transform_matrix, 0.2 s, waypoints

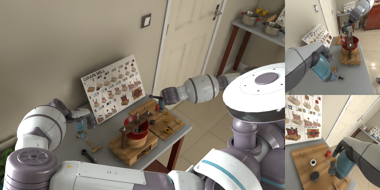R 649 -360 860, 8 -1 -100, 55 -83 6, 7, tips 24 38 133, 26 78 135, 9 54 93. L 678 161 1004, -27 -14 -95, -47 89 0, 56, tips 21 -20 153, 30 -97 155, 5 -96 155. Base. Camera -22 675 1992, 47 -59 -65, -72 -69 11
right matrix: 0.830 0.551 0.085 0.649 0.554 -0.832 -0.014 -0.360 0.063 0.058 -0.996 0.860; gripper: 0.007; thumb: 0.024 0.038 0.133; index: 0.026 0.078 0.135; middle: 0.009 0.054 0.093
left matrix: -0.844 -0.465 -0.266 0.678 -0.443 0.885 -0.143 0.161 0.302 -0.003 -0.953 1.004; gripper: 0.056; thumb: 0.021 -0.020 0.153; index: 0.030 -0.097 0.155; middle: 0.005 -0.096 0.155
base: 0.000 0.000 0.000

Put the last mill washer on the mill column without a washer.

right matrix: 0.875 0.476 0.083 0.651 0.480 -0.877 -0.021 -0.362 0.063 0.058 -0.996 0.854; thumb: 0.024 0.039 0.133
left matrix: -0.852 -0.452 -0.265 0.679 -0.431 0.892 -0.137 0.160 0.298 -0.002 -0.955 1.004; thumb: 0.021 -0.019 0.153; middle: 0.005 -0.097 0.155
base: -0.001 0.000 0.000
